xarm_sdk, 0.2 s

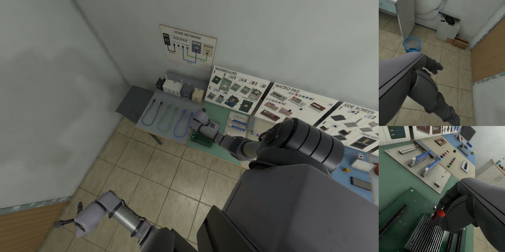R 247 -416 70, 0 -1 -100, -95 -31 0, 13, tips 15 33 124, 22 61 125, 5 61 125, -12 42 56, -28 39 51. L 501 404 283, 75 17 -64, 52 -75 41, 96, tips 15 12 123, 26 -105 124, 5 -106 125, -16 -106 122, -40 -102 103. Base. Camera 193 -45 991, 21 -29 -93, -81 -59 0
right.set_servo_cartesian([247.4, -415.7, 69.5, 179.9, -0.5, -71.7])
right.set_gripper_position(112)
right.move_thumb(14.5, 33.4, 123.8)
right.move_index(21.7, 61.2, 125.0)
right.move_middle(5.0, 61.0, 124.6)
right.move_ring(-11.7, 42.2, 55.6)
right.move_little(-27.5, 39.2, 50.9)
left.set_servo_cartesian([501.0, 404.3, 282.7, 147.7, -40.3, 57.0])
left.set_gripper_position(850)
left.move_thumb(15.0, 12.0, 123.1)
left.move_index(25.9, -105.4, 124.4)
left.move_middle(5.0, -106.2, 125.3)
left.move_ring(-16.1, -106.3, 121.7)
left.move_little(-39.7, -102.0, 103.2)
base.move(0.0, 0.0, 0.0)

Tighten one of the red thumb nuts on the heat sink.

right.set_servo_cartesian([246.5, -416.1, 70.5, 179.7, -0.1, -82.2])
right.set_gripper_position(0)
right.move_thumb(19.8, 66.5, 108.0)
right.move_index(20.7, 43.3, 117.9)
right.move_middle(5.0, 45.2, 116.6)
right.move_ring(-11.6, 42.2, 55.5)
right.move_little(-27.3, 39.3, 50.9)
left.set_servo_cartesian([500.6, 403.8, 282.0, 147.8, -40.3, 57.0])
base.move(0.0, 0.1, 0.0)
